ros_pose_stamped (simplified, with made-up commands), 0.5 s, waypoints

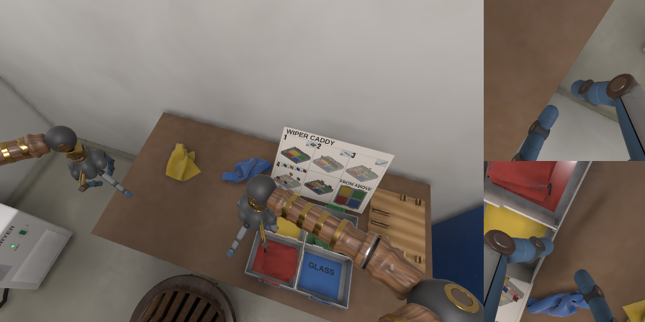R 511 -232 188, 0 -1 -100, 33 94 -1, 45, tips 0 -32 179, 146 0 157, 0 32 179, -146 0 158. L 499 401 147, -1 0 -100, -97 25 1, 30, tips 0 25 179, 146 0 157, 0 -25 179, -144 0 159. Base. Camera 257 -259 1090, 45 15 -88, 31 -95 0
right_pose: {position: {x: 0.5114, y: -0.2322, z: 0.1881}, orientation: {x: 0.168, y: 0.986, z: -0.003, w: 0.000}}
right_gripper: {position: 0.0449}
right_thumb: {thumb_x: 0.0000, thumb_y: -0.0322, thumb_z: 0.1787}
right_index: {index_x: 0.1463, index_y: -0.0003, index_z: 0.1573}
right_middle: {middle_x: 0.0000, middle_y: 0.0322, middle_z: 0.1787}
right_ring: {ring_x: -0.1459, ring_y: 0.0000, ring_z: 0.1577}
left_pose: {position: {x: 0.4986, y: 0.4014, z: 0.1473}, orientation: {x: 0.611, y: -0.792, z: -0.003, w: 0.001}}
left_gripper: {position: 0.0300}
left_thumb: {thumb_x: 0.0000, thumb_y: 0.0250, thumb_z: 0.1789}
left_index: {index_x: 0.1462, index_y: 0.0002, index_z: 0.1575}
left_middle: {middle_x: -0.0002, middle_y: -0.0247, middle_z: 0.1791}
left_ring: {ring_x: -0.1440, ring_y: 0.0000, ring_z: 0.1594}
base: {forward: 0.0000, left: 0.0000, turn_left: 0.000}

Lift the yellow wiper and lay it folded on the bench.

right_pose: {position: {x: 0.5561, y: -0.1383, z: 0.2067}, orientation: {x: 0.259, y: 0.966, z: -0.003, w: 0.002}}
right_thumb: {thumb_x: 0.0000, thumb_y: -0.0323, thumb_z: 0.1787}
right_index: {index_x: 0.1470, index_y: -0.0004, index_z: 0.1567}
right_middle: {middle_x: 0.0000, middle_y: 0.0323, middle_z: 0.1786}
right_ring: {ring_x: -0.1461, ring_y: 0.0000, ring_z: 0.1574}
left_pose: {position: {x: 0.4984, y: 0.4019, z: 0.1471}, orientation: {x: 0.610, y: -0.792, z: -0.003, w: 0.001}}
left_gripper: {position: 0.0302}
left_thumb: {thumb_x: 0.0000, thumb_y: 0.0249, thumb_z: 0.1789}
left_index: {index_x: 0.1461, index_y: 0.0003, index_z: 0.1576}
left_middle: {middle_x: -0.0002, middle_y: -0.0246, middle_z: 0.1792}
left_ring: {ring_x: -0.1465, ring_y: 0.0000, ring_z: 0.1570}
base: {forward: 0.0000, left: -0.0001, turn_left: 0.000}
